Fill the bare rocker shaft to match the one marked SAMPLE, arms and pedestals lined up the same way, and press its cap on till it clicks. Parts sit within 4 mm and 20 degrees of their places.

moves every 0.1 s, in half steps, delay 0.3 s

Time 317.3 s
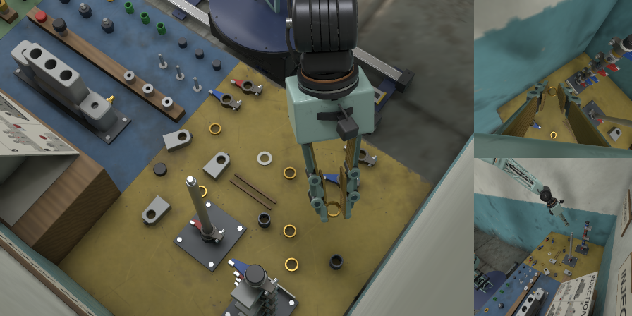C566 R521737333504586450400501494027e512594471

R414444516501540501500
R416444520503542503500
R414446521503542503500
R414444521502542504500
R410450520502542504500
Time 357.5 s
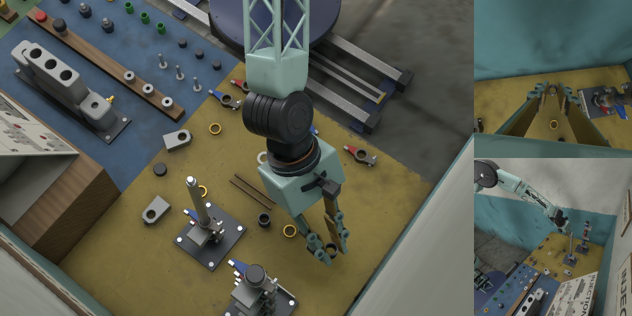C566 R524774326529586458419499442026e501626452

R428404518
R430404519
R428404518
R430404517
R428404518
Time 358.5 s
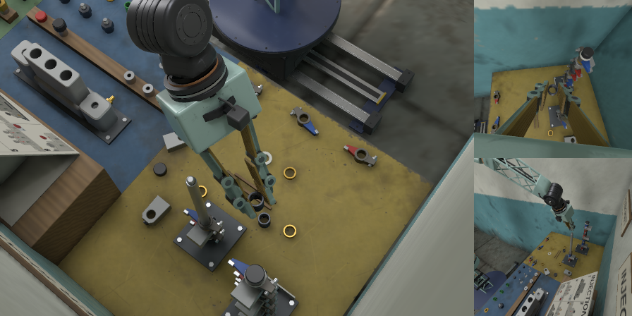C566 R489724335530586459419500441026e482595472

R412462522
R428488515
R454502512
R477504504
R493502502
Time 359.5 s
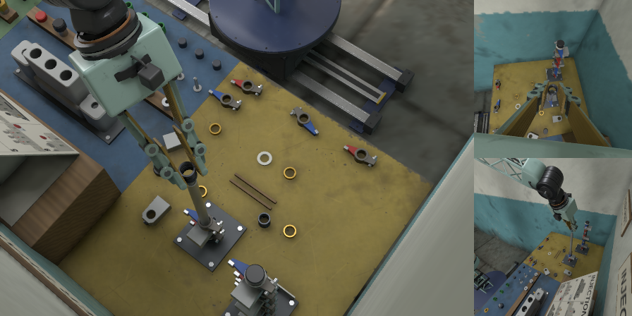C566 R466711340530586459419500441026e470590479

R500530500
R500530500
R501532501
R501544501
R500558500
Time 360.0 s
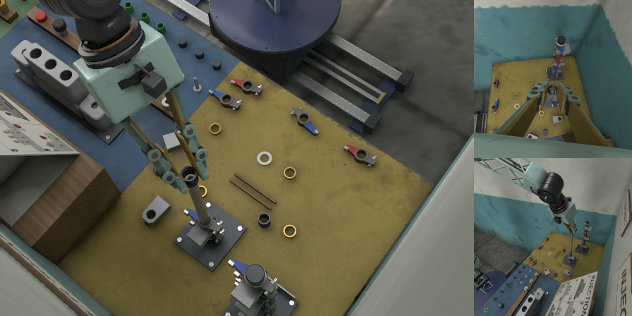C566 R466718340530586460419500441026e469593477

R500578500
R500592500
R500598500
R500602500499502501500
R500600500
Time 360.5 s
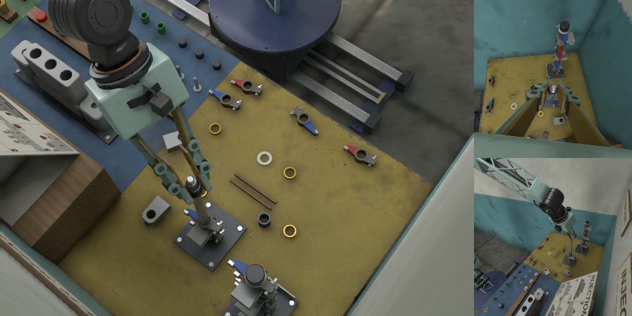C566 R466734341530587460419501441026e468600472

R500598500
R501592501
R500580500
R500564500
R500550500
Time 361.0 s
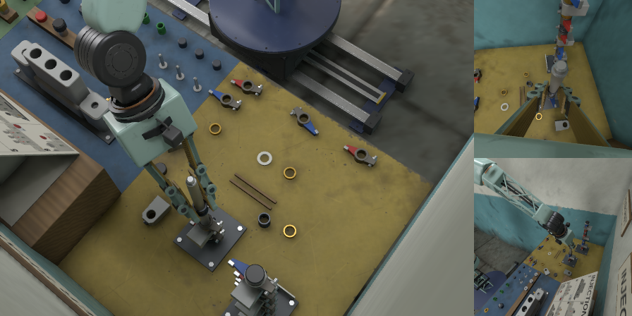C566 R466761341530587460419500441026e466613464

R501534501
R500520500500500500515
R500510500
hold
hold
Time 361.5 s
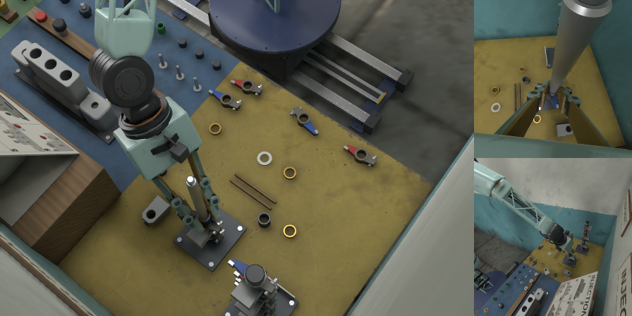C566 R466771341529586459419500441026e465620460

hold
hold
R492492512
R481480526
R465462549
R457454567500498500497
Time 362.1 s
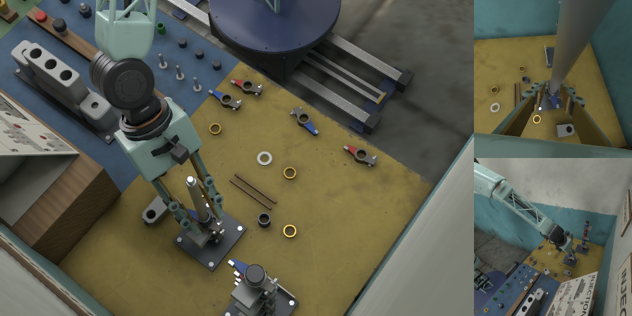C566 R466771341530587460419500441041e465620461

R462460585501494499500
R477476598503488500500
R501502605503482500500
R521518607504478498500
R532530604504478498500
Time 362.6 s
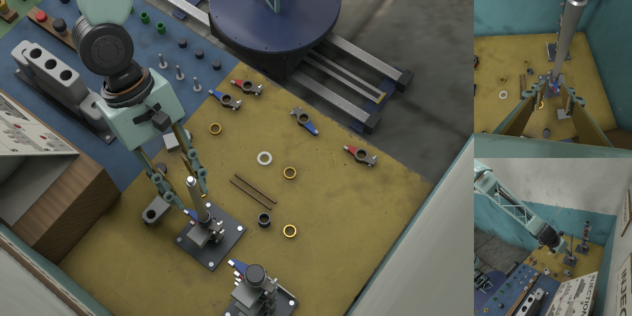C566 R457763356530586459420499440038e459605471

R533530605506478500500
R532528606506476500500
R532528604504476498500
R532530604506476497500
R533530605504478498500
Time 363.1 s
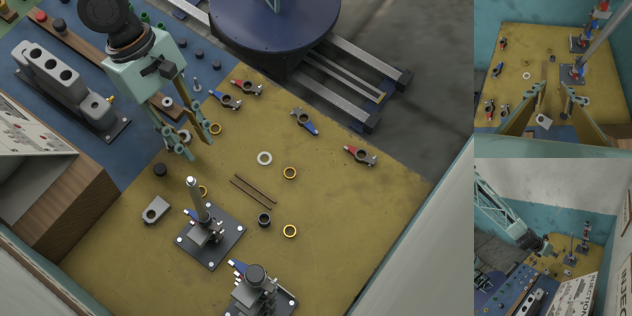C566 R463767383535586464431498427038e457597477

R533532605504478498500
R533534602504478498500
R527544588504480498500
R522552570504484498500
R514548541504490498500
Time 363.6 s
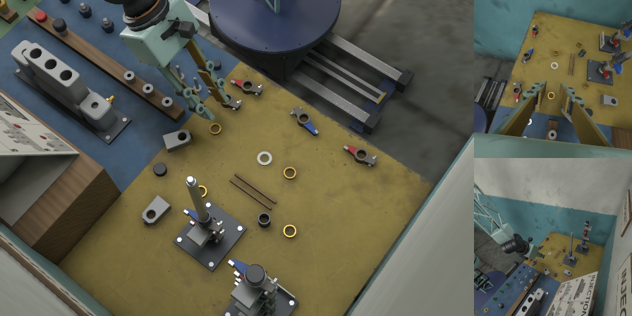C566 R470775409541586471445498416038e454595480

R508536518504494498500
R503518506
R500508503
hold
hold
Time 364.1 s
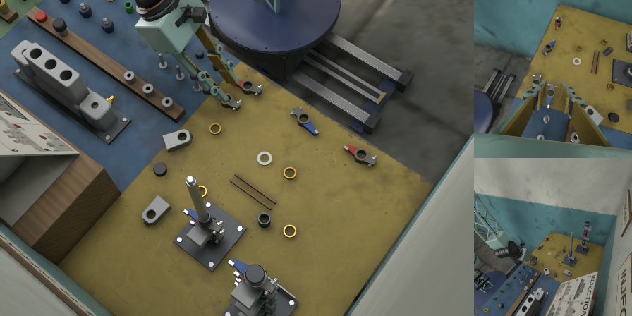C566 R474785422544586476453499412038e452601477

R501508499
R501516499
R501532499
R500542500
R501544501
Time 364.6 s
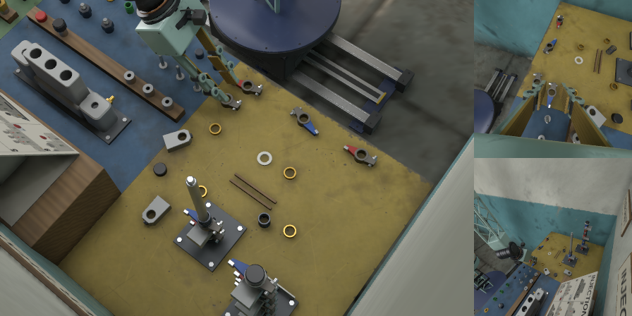C566 R474786422544586477454500411038e452602476

R500538500500502500500
R500526500
R499516499
R499508501
hold
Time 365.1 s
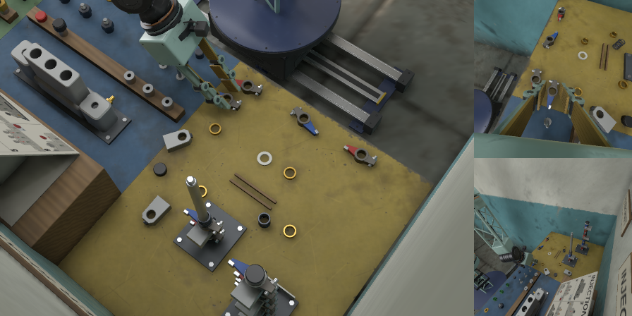C566 R475796422545586477453501412038e450610471

hold
R501498499500500500485
hold
R500500500
hold
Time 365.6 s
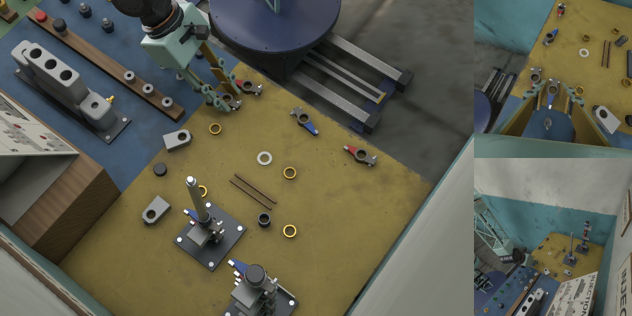C566 R474798422545586477453500412038e449611471

hold
R500500500500500500492
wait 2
R500484500
R500462497
R498430490
R498408479
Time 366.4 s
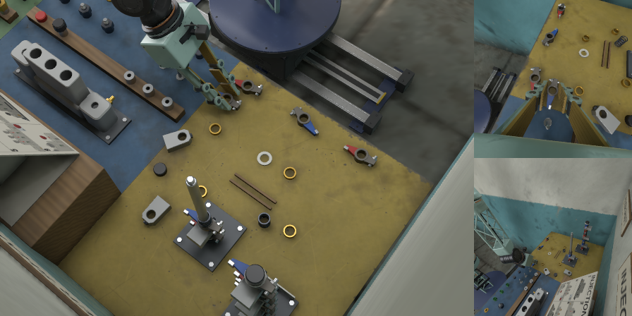C566 R475797422545586477453500412030e450610472

R496404458
R494408439
R493416425
R492418421
R490420420
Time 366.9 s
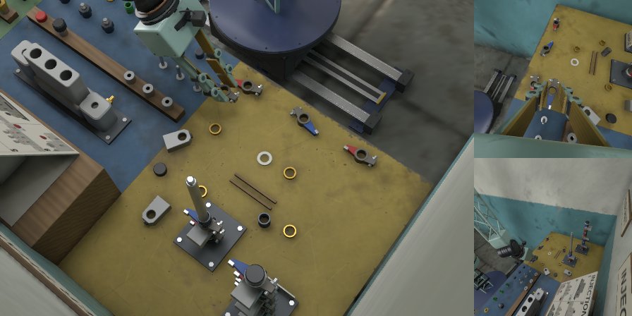C566 R474778416544587476453500412030e455595479

R490420420
R492418421
R493418420497502500500
R493420420
R492420421
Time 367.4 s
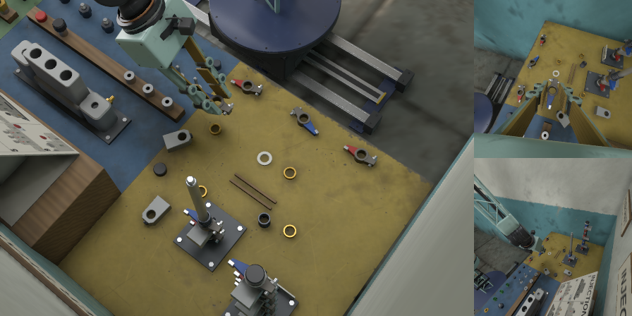C566 R471755394544587478454501411030e460590482

R492420421
R492420421
R493420420
R493420420
R492420421
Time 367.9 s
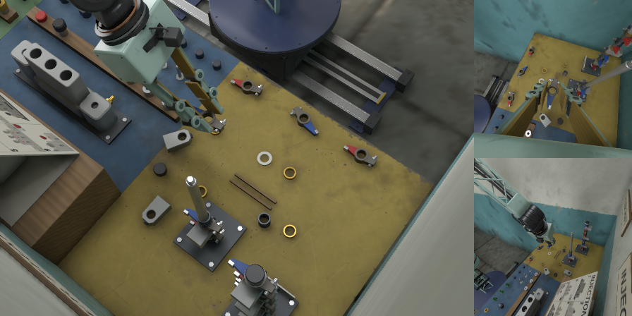C566 R469736376544587478453501412030e463590481

R492422421
R492434421
R493452425
R494476439
R497490459
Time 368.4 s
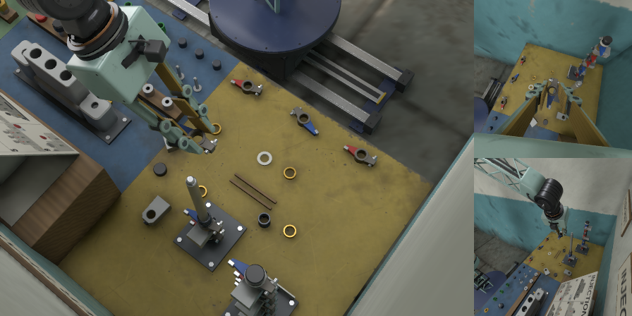C566 R467716356543587478453501412030e464596476

R501498479
hold
R500500500
hold
R499500499500502500500
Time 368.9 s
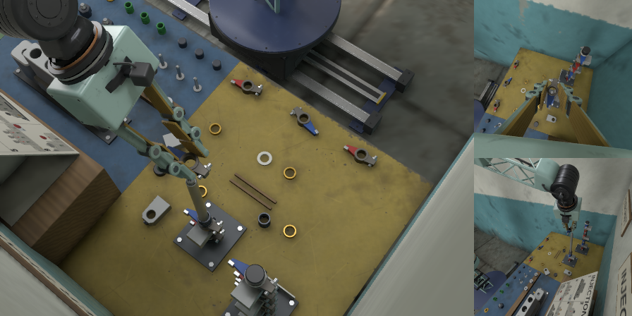C566 R466711344544587478453501412030e463603471

R500502492
R498504485
R498512479
R498520479
R498526487
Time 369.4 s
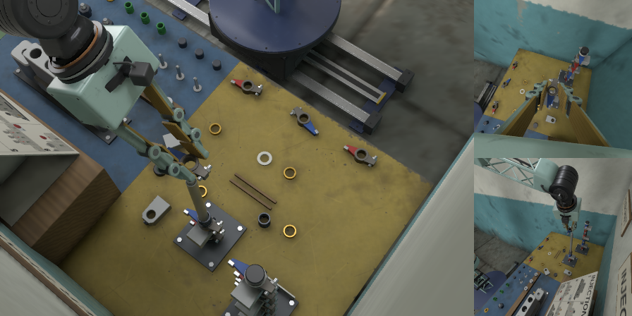C566 R466711344544587476452500412030e463604471

R498530496
R499532501
R499536501
R500552500
R500570500
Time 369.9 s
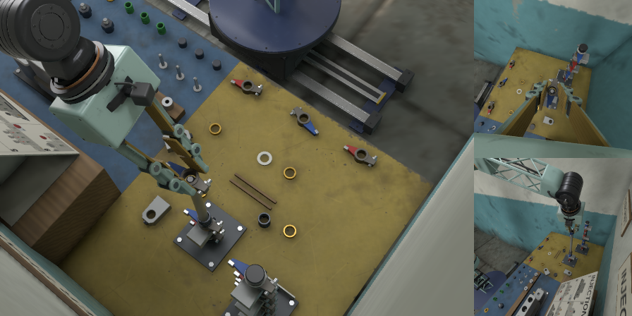C566 R465717340544587477452501412030e462609467

R500586500
R500596500
R500598500
R500598500
R500590500499500501500
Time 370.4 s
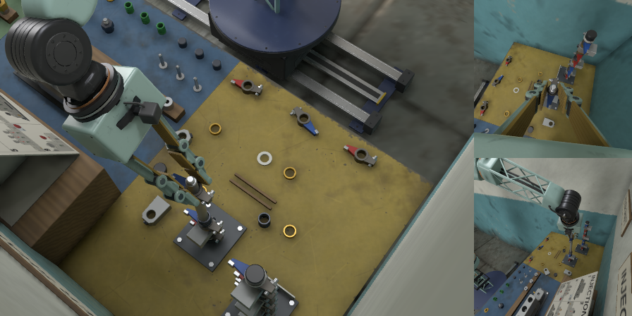C566 R465737340544587477452501412030e461617463

R500578500
R500562500
R499548501
R500534500
R500520500500500500514
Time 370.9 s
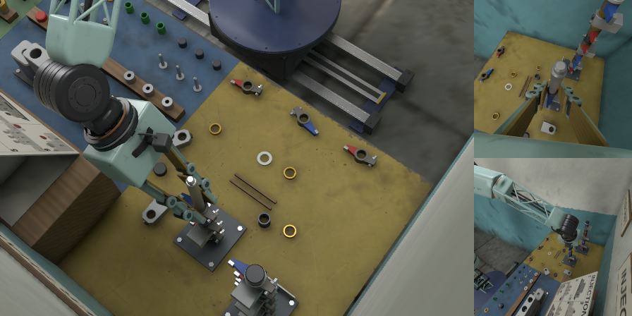C566 R465757340545586476452500412030e459628458

R500510500
hold
hold
hold
hold
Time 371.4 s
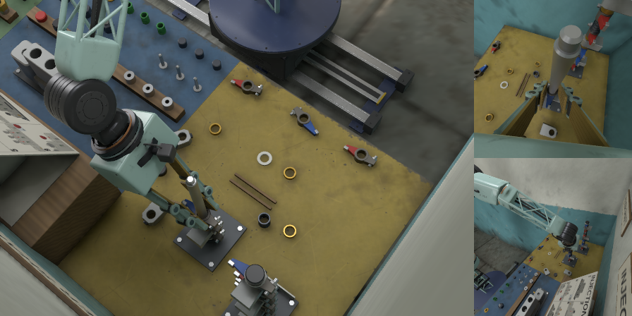C566 R465764340545586476453500412043e459631457

R489488506
R475472512
R456448524
R445434533
R454426547
R479436557503502500500
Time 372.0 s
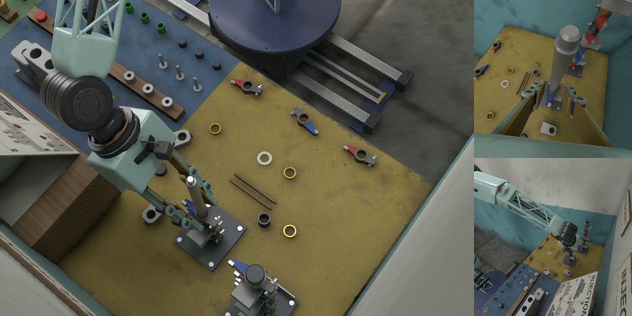C566 R462760342544586476452500412044e457627460

R519480562503508500500
R546530562503510500500
R543576554503512500500
R521596542503512500500
R501606531503512500500
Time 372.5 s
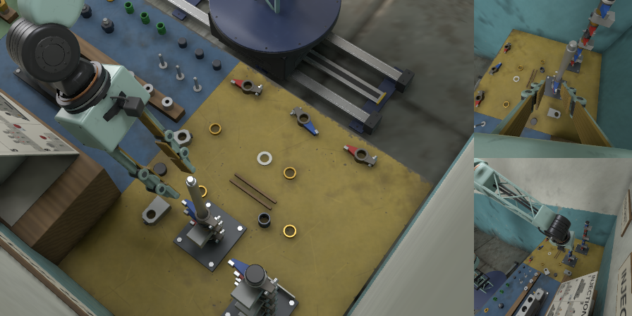C566 R459750356543586473448499415044e456609470

R492610523503512500500
R491604516501510501500
R492590512501510501500
R496566507
R497542503
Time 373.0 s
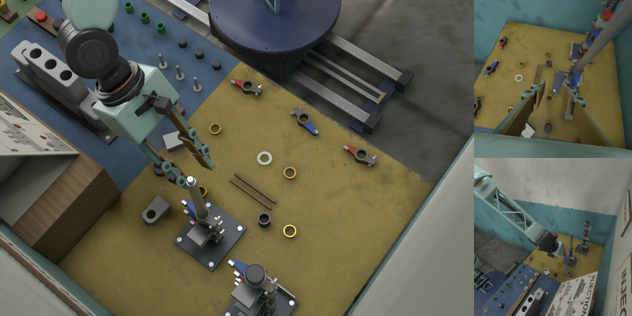C566 R461776364541586469439500421044e454617466

R499520501
hold
R500498500
hold
hold
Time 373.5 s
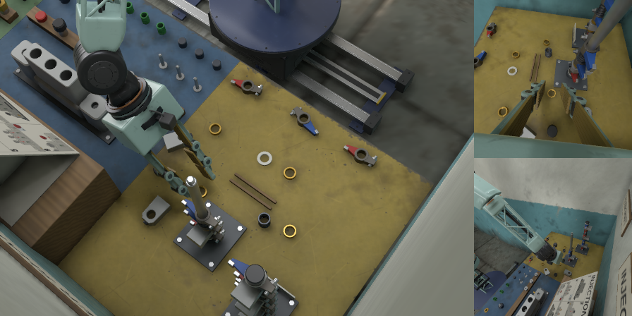C566 R460787365540586469437501422044e453623463

R500506500
R500516500
R500532500
R501542499499500501500
R501544499
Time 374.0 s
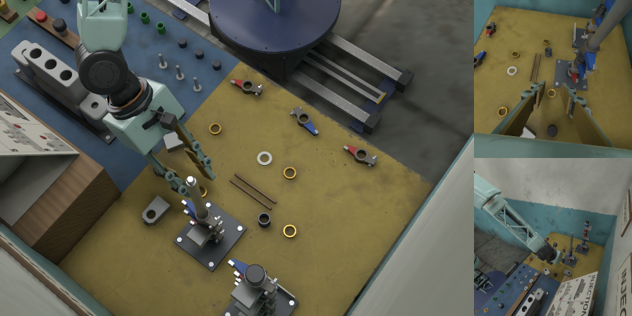C566 R460788365539586469437501422044e453624462

R501538499
R499526501
R500518503
hold
hold
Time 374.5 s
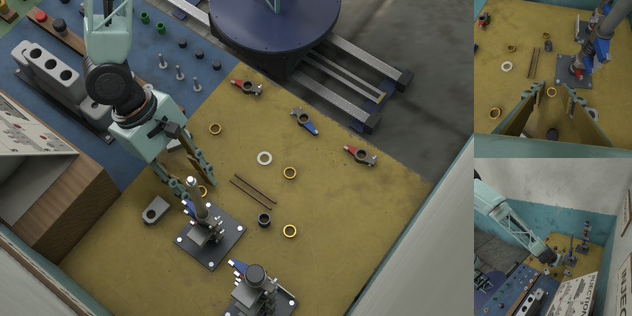C566 R460797365539587468437500422044e452631460

R499500499
R500500500500500500473
hold
R500500500
hold
hold
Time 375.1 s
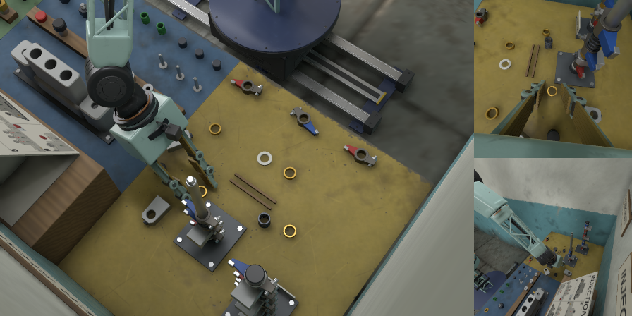C566 R460798365539586468437500422044e452632459

hold
hold
hold
R500482500
R500460500
R500426500
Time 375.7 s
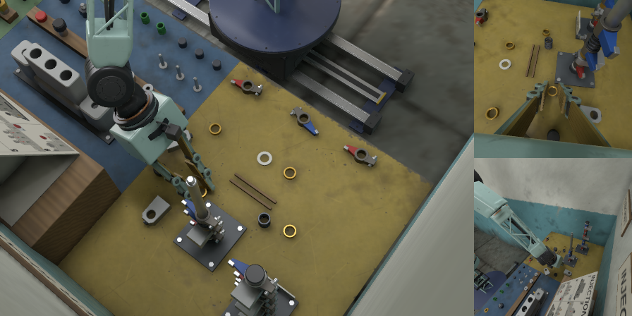C566 R460798365539586468437500422027e452632459

R500404500501496501500
R501388499503492500500
R503384497503488500500
R501386493503488497500
R501384493503488497500
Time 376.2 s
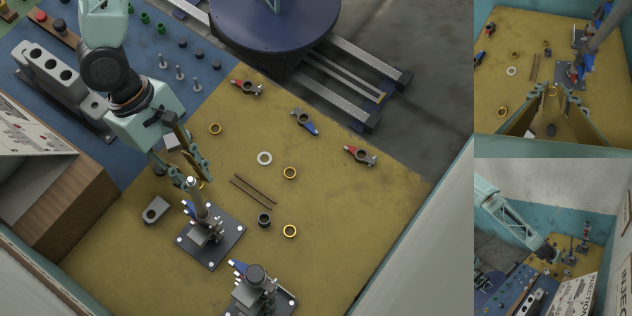C566 R460779365538587468438498422027e455618465

R502384489501488499500
R504384487501488499500
R504386481501488499500
R503386479501488499500
R508388474501488499500
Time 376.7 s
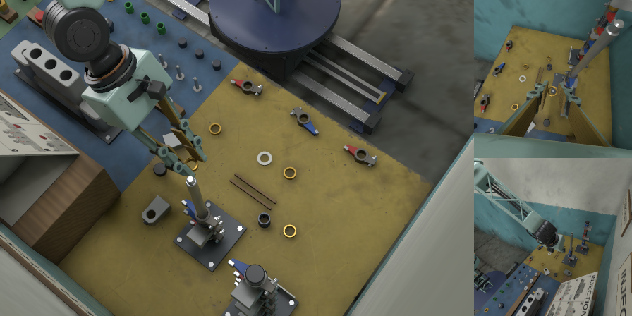C566 R461747362541587473446499416027e458603473

R507390469500488497500
R509394461500488497500
R511402453500488497500
R516428439500490497500
R517462426
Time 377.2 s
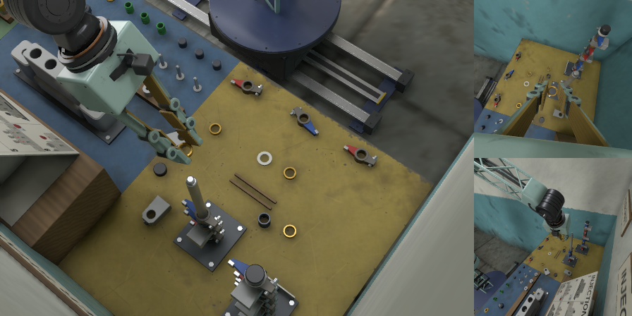C566 R462721356543587477454500411027e461597476

R515494432497496497500
R511504456
R506504479
R503502491497502497500
hold
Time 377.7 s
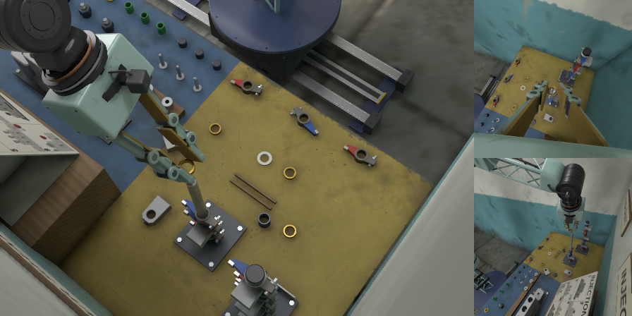C566 R465711341545587481460500409027e462610467

hold
hold
hold
R500506500
R503512500
R503518500
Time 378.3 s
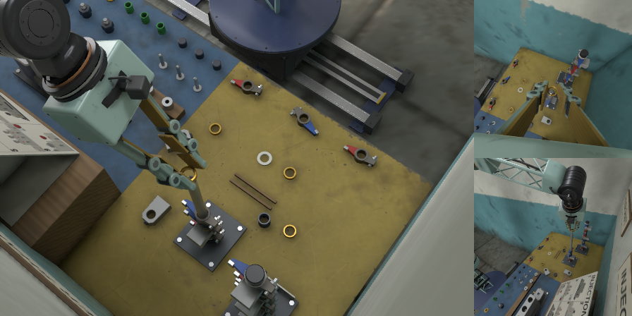C566 R466712340546587479459500409027e462611467

R501518501
R500518500
R500516500
R500518500
R500516500
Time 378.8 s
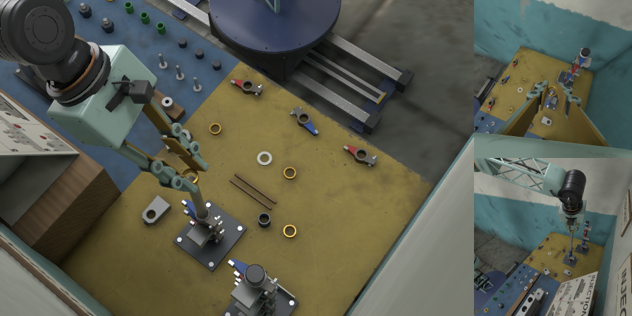C566 R466715340546586480459500409027e462612466

R500518500
R500520500
R500532500
R500544500
R500568500
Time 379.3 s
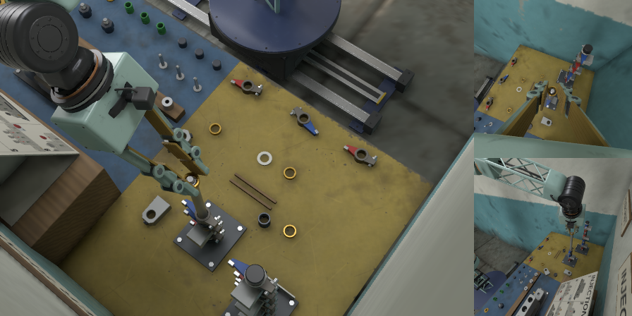C566 R466720340546587480459500409027e461613465

R500584500
R500598500
R500598500
R503592500
R500582500499502501500
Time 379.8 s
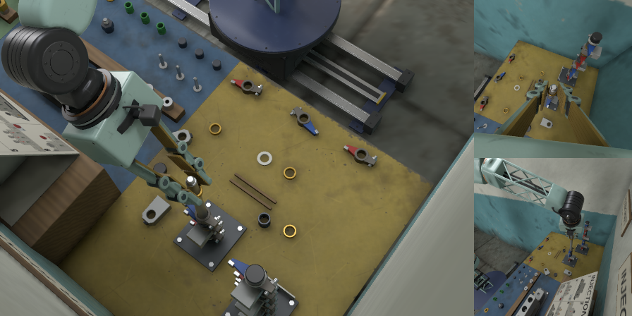C566 R466735340546586480459501409027e460621461

R500564500
R500552500
R501534501
R501522501500500500515
R500508500
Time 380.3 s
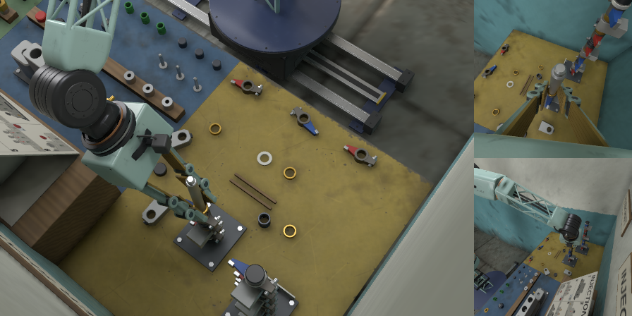C566 R466757340546587480459500409027e459630458

hold
hold
hold
hold
hold
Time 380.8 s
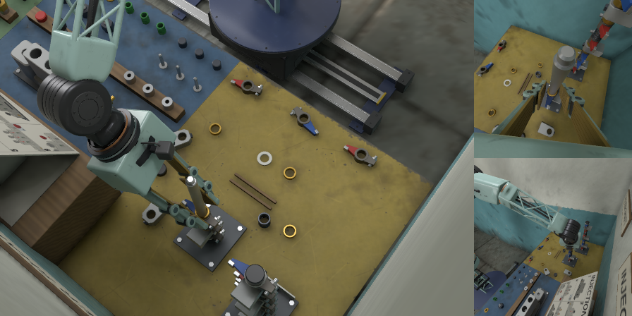C566 R466760340546587480459500409042e459632457

R487492505
R471480514
R446464526499500501500
R429456538500498503510
R430470555499490510500
R444490568499480518500
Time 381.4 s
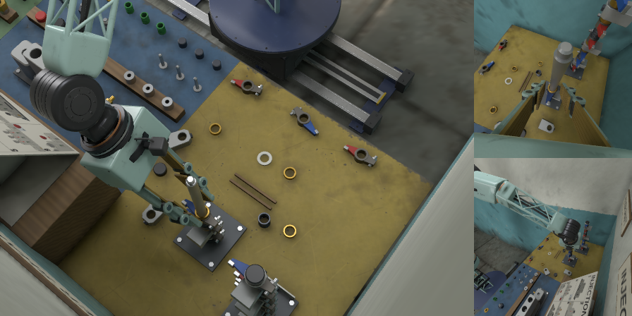C566 R458755344545587479459499409042e456628459

R470518579499474524500
R489536580501470528500
R500548579502468530500
R503548576504468528500
R498546575505470527500
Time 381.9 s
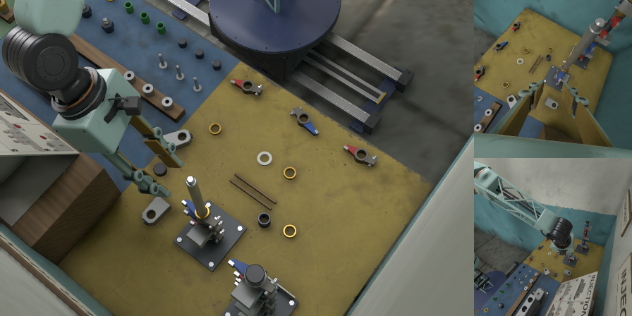C566 R448756360536592482474491404052e454614467

R498548575505468527500
R501546575507468525500
R503548576507468525500
R501552572509468525500
R501554569511468524500
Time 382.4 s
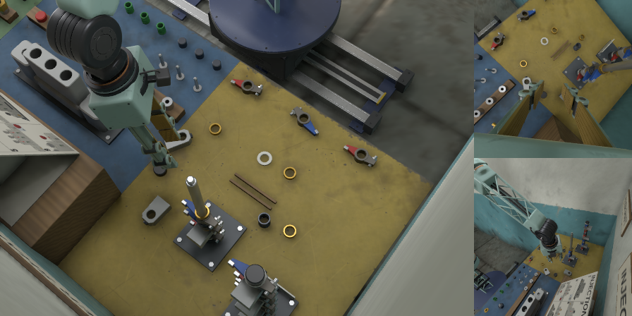C566 R448768379519598490503489401052e460606470

R502558559511470521500
R503562549508476518500
R502552530508484512500
R501538514
R500520503
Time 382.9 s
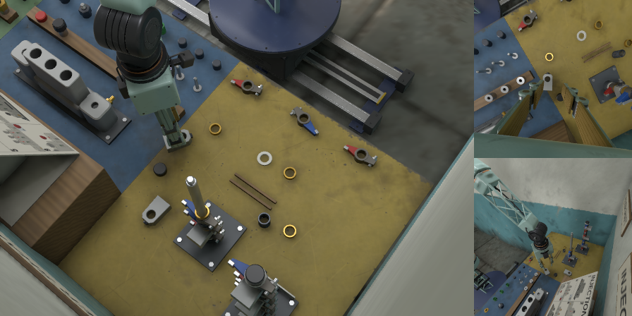C566 R448782395503600497530497405052e466606469

hold
R501500501
hold
R500502500
R500506500
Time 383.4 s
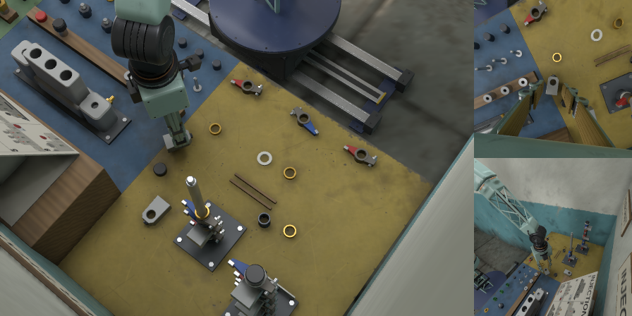C566 R448787397501600500533500406052e467609466

R500516500
R501532501
R500542500499500501500
R500546500
R500538500
